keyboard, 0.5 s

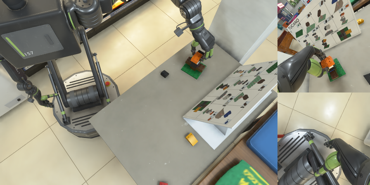R -597 1244 491, 75 63 21, -51 74 -44, 96, tips 15 -12 123, 21 106 124, 4 106 125, -13 107 122, -28 104 102. L 259 753 514, -1 100 -2, -78 1 63, 26, tips 15 -26 124, 24 -67 125, 7 -67 125, -10 -43 56, -22 -42 51. Base. Camera 1624, -1 92 40, 100 2 0

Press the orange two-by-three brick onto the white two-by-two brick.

L> d1 f7 w1 x15
